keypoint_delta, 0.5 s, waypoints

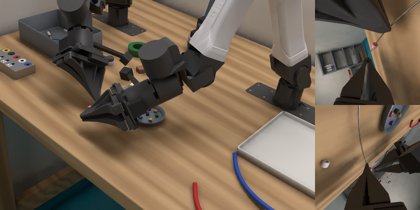R -89 522 791, 14 59 -80, 72 -61 -33, 0. L -102 516 711, -87 40 -30, 46 88 -16, 7. Camera 556, 5 56 83, 100 -9 0

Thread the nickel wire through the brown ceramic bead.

R500500500500500500500500500 L500501500498495498502503496
